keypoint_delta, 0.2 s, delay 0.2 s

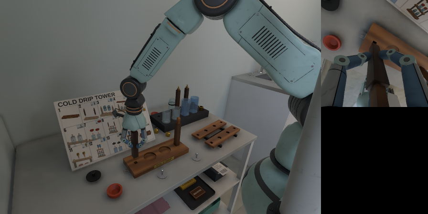R -94 437 581, -3 100 5, 82 0 58, 18, tips 0 -16 145, 17 8 146, -15 7 146. Base. Camera 568, 1 42 91, 100 -3 0

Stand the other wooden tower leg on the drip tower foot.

R499519500514499509490499491t500511495i482492490m520493489
